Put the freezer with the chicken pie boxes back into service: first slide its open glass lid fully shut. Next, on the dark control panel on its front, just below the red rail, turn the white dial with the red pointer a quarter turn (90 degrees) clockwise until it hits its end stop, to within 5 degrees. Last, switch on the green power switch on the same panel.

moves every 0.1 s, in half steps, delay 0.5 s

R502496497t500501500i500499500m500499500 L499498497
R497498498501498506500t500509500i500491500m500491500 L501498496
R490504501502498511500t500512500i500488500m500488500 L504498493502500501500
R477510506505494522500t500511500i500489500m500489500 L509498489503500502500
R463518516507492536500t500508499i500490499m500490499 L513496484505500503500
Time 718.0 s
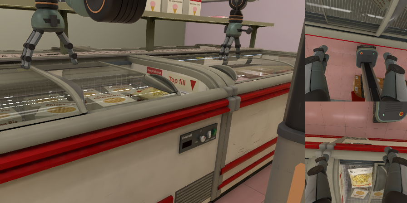C517 R590531526500600500430500428126t500425646i512574647m488574647e645426490 L425531426500600500570500572126t500575645i512426647m488426647e481489372

R453520520513490545500t500506500i500489500m500489500 L517494482504500505500
R450522517517492550500t500506500i500489500m500489500 L519494479504500505500
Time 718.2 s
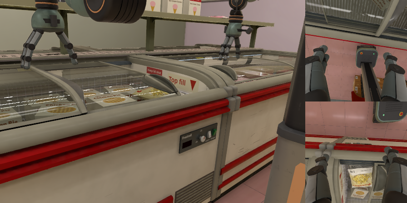C517 R590531526500600500431500428126t500426646i512573647m488573647e645427490 L425531426500600500570500572126t500575645i512426647m488426647e481489372

R450520515520494549500t500506500i500488500m500488500 L519496479505500503500
R449518512523496549500t500507500i500489500m500489500 L517496478505500503500
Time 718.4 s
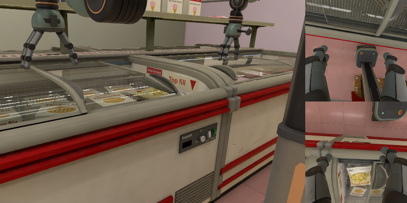C517 R589532527495600500431497427111t500435646i512563647m488563647e645426490 L425531426499600500570500572126t500575645i512426647m488426647e481490372

R449516505528498545500t500508500i500489500m500489500 L516496479506500506500
R450516500532502545500t500508500i500495500m500495500 L519496479506500506500
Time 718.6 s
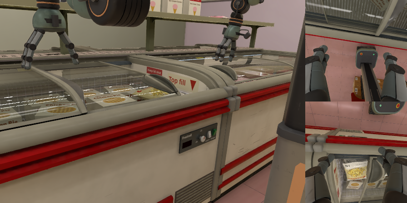C517 R584534529481598503435489425101t500440646i512558647m488558647e646429488 L426530425498600502570500572126t500575645i512426647m488426647e483491370

R450512496535506542500t500509500i500495500m500495500 L520494477506500506500
R449510493537510539500t500509500i500496500m500496500 L520494477507500504500
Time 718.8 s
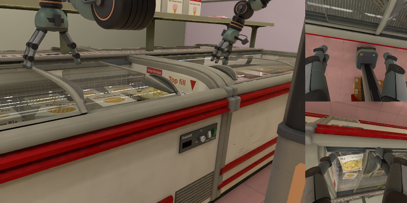C517 R578537532464593508439483422091t500443646i512551647m488551647e648434485 L429530423496600503570500572126t500575645i512426647m488426647e485493368

R452508490535514530500t500504500i500499500m500499500 L519494479505500503500
R459508490529516522500t500507499i500492499m500492499 L515496481504500505500
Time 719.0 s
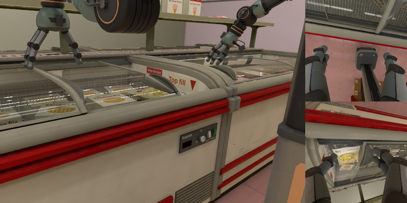C517 R573538533449585515444480420080t500447646i512544647m488544647e651442480 L430529421495600505570500572126t500575645i512426647m488426647e487494365

R461506491525514517500t500503500i500499500m500499500 L515496481
R458506491524518514500t500509499i500493499m500493499 L518496481504500505500
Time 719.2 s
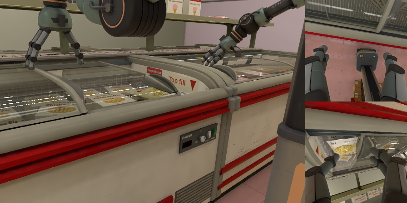C517 R567540534437573525446480418071t500452646i512540647m488540647e652451474 L432529419492599507570500572126t500575645i512426647m488426647e490496363

R449506490527524513500t500501500i500502500m500502500 L519494479507500504500
R447504489525524509500 L519496479507500504500
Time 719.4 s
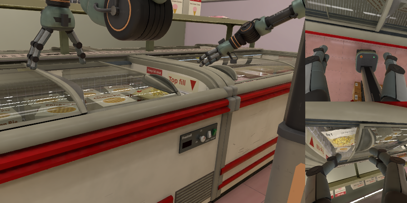C517 R562541533429561536445484418064t500457646i512538647m488538647e651461466 L434529417491599510570500572126t500575645i512426647m488426647e493497360

R459502490517520504500 L512496482
R467502495510516499500 L509496487502500504500
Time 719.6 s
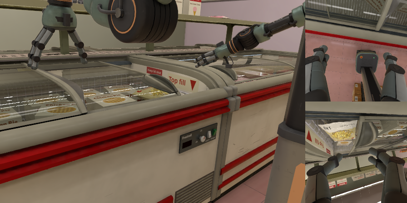C517 R557542533428552546441487420058t500460645i512535646m488535646e649469459 L436528415489599511569500572126t500575645i512426647m488426647e495498358

R471504497507516497500e454532467 L509496489e512502489
R468500498508516498500 L511498491503500502500
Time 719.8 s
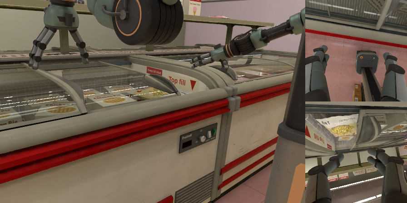C517 R553542533429544555436491424053t500464645i512534646m488534646e645476453 L438528414487598512569500572126t500575645i512426647m488426647e497499356

R462504496508518496500 L513500487
R449496497507522493500 L512492486502500504500
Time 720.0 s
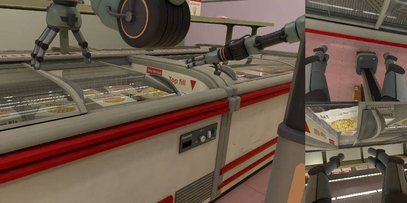C517 R548543532432537564430496429056t500463645i512535646m488535646e639484445 L439527412486598514570500572126t500575645i512426647m488426647e500500352

R443504499505524489500 L514496483504500505500
R437504501500526486500 L514496483
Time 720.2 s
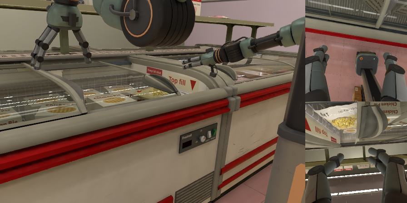C517 R545543532436535569426498433057t500462645i512536646m488536646e633488441 L440527411485598515569500572126t500575645i512426647m488426647e501499351

R425504505493528478500 L517496482505500503500
R412506509484528473500 L517496482504500505500
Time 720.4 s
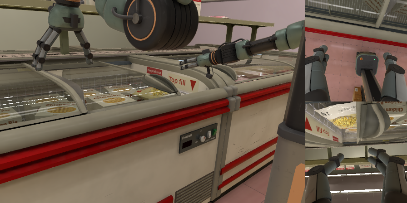C517 R541544532441533573422500437057t500462645i512536646m488536646e629491438 L441527410484597516569500572126t500575645i512426647m488426647e503500349

R403506513475524465500 L520496480506500506500
R403508513467520459500 L522494478506500506500
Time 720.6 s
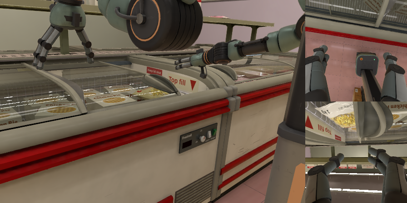C517 R536544532448533578417503444057t500462645i512536646m488536646e622495434 L442527409483597516569500572126t500575645i512426647m488426647e504500348

R418512508462512460500 L523494477506500506500
R436514503461508465500 L522492478504500505500
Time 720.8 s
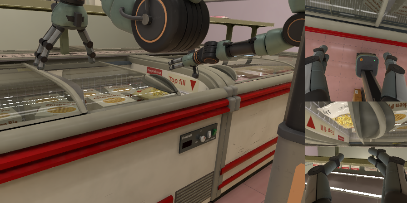C517 R530545533457536583413508452057t500462645i512536646m488536646e611498431 L444526407482597518569500572126t500575645i512426647m488426647e506500346

R464514500470504473500 L518494483503500502500
R482508498481502482500 L512496489503500502500
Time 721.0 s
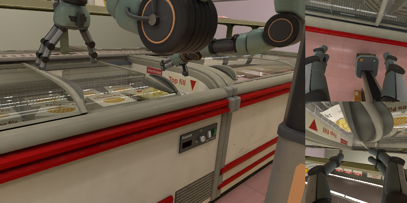C517 R523546534467543584410512458057t500462645i512536646m488536646e597500430 L445526406480596519569500572126t500575645i512426647m488426647e509501343

R497504498489500491500
hold
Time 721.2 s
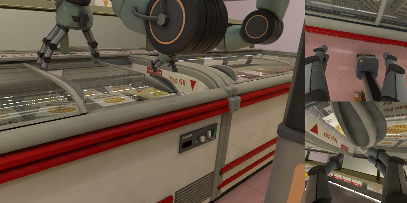C517 R511547535483559579410523463057t500462645i512536646m488536646e582500434 L447526403478595522569500572126t500575645i512426647m488426647e512500340

L503498499
R502498501
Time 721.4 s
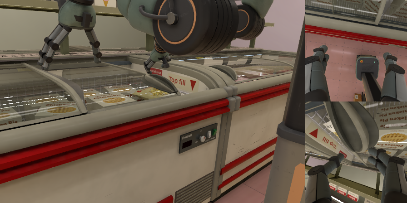C517 R505549535492570571412529462057t500462645i512536646m488536646e570497440 L449525401476594523569500572126t500575645i512426647m488426647e515500337

hold
hold
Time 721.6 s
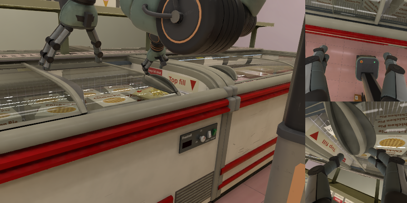C517 R503550535496574567414531461057t500462645i512536646m488536646e565494444 L450525400476594524570500572126t500575645i512426647m488426647e517500334

hold
R504496498 L504496498
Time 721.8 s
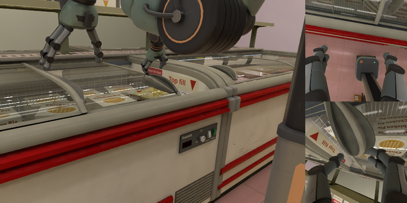C517 R503551535497575566414531460057t500462645i512536646m488536646e564494444 L450525400475594524569500572126t500575645i512426647m488426647e517500334

hold
hold
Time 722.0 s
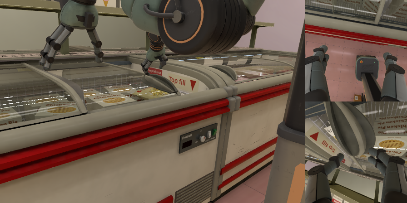C517 R503551535497575566414531460057t500462645i512536646m488536646e564494445 L450525400476594524569500572126t500575645i512426647m488426647e517500334

hold
R491510521
R483520537
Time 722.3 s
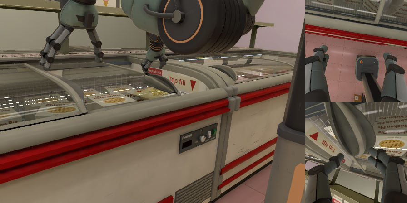C517 R503551535497575566414531460057t500462645i512536646m488536646e564494445 L450525400476594524569500572126t500575645i512426647m488426647e517500334

R486514532
R495506511
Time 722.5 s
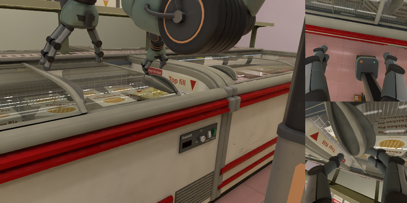C517 R503550535497575566414531460057t500462645i512536646m488536646e565494444 L451525400476594524569500572126t500575645i512426647m488426647e517500334

hold
hold
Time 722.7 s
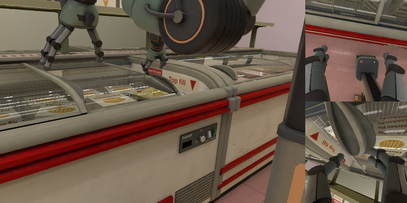C517 R503550535497575566414531460057t500462645i512536646m488536646e565494444 L451525400476594524569500572126t500575645i512426647m488426647e517500334

hold
hold
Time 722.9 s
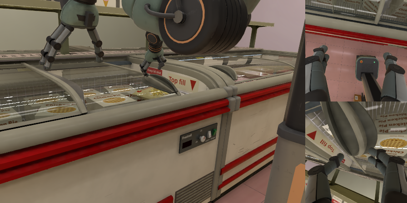C517 R502552539497575566414531460057t500462645i512536646m488536646e562492449 L451524400476594524569500572126t500575645i512426647m488426647e517500334

hold
R498500499
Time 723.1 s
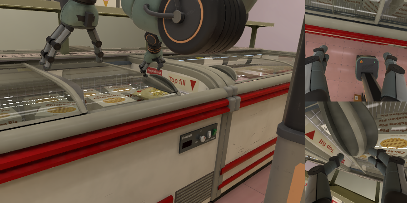C517 R501554541497575566414531460057t500462645i512536646m488536646e561491451 L450525401476594524569500572126t500575645i512426647m488426647e517500334

hold
hold
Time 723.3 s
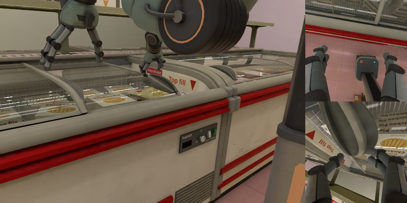C517 R501553540497575566414531460057t500462645i512536646m488536646e561491451 L451524400476594524569500572126t500575645i512426647m488426647e517500334

hold
R506516499
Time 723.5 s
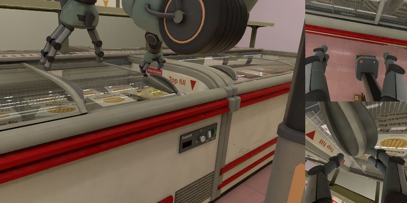C517 R501553540497575566414531460057t500462645i512536646m488536646e561491451 L451524400476594524569500572126t500575645i512426647m488426647e517500334

R511534502
R514538507500502500500
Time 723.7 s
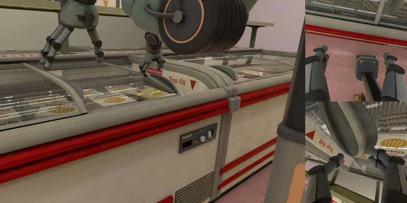C517 R501554540497575566414531460057t500462645i512536646m488536646e561491451 L450525400476594524569500572126t500575645i512426647m488426647e517500334

R516528513
R523514520
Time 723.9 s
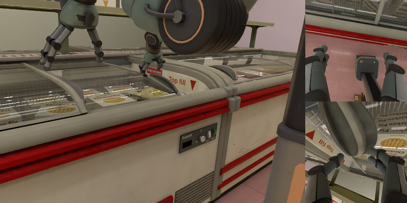C517 R500554540497575566414531460057t500462645i512536646m488536646e561491451 L450525400476594524569500572126t500575645i512426647m488426647e517500334

R537508527i500502501
R556508542i500504501
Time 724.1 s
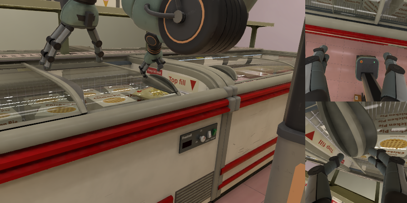C517 R501556540497575566414531460057t500462645i512536646m488536646e561491451 L451524400476594524569500572126t500575645i512426647m488426647e517500334

R572510557i500501502
R585510568i500498502m500494500
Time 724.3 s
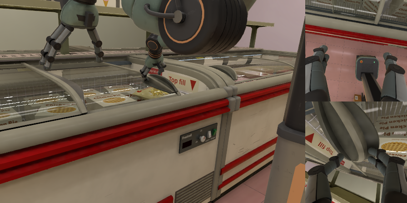C517 R502560541497575566413531461057t500462645i512536646m488536646e561490452 L451525400476594524569500572126t500575645i512426647m488426647e517500334

R587512572i500496502m500492500 L504498508
R588512570i500496502m500491500
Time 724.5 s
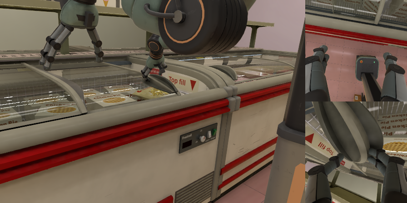C517 R503560543497575566413531461056t500462645i512534645m488536646e561490454 L451524400476594524569500572126t500575645i512426647m488426647e517500334

R582510564m500491500
R578510559m500492500
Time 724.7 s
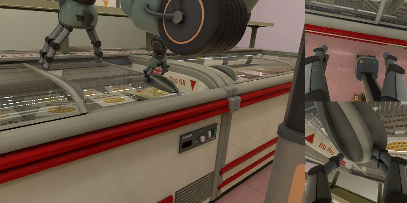C517 R508560546495575566413529460063t500462645i512541645m488543646e564490455 L450525399476594524569499572126t500575645i512426647m488426647e517500334

R577508558i500500502
R578508559 L502498501
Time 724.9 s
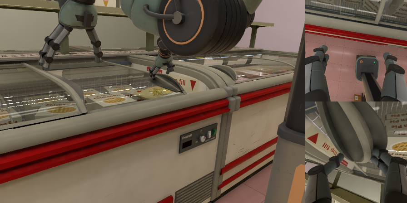C517 R513560550495575565413529460062t500462645i512540645m488543646e568491459 L450525399476594524569499572126t500575645i512426647m488426647e517500335

R580508560i500502502
R580508560m500494499
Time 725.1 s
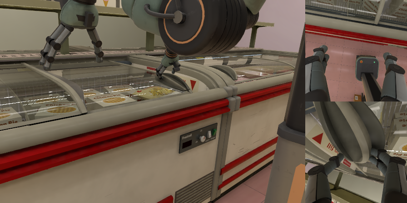C517 R523560559495575565413529460059t500462645i512537646m488539647e573491462 L451525400476594524570500572126t500575645i512426647m488426647e517500335

R577510558i500503502
R570510551
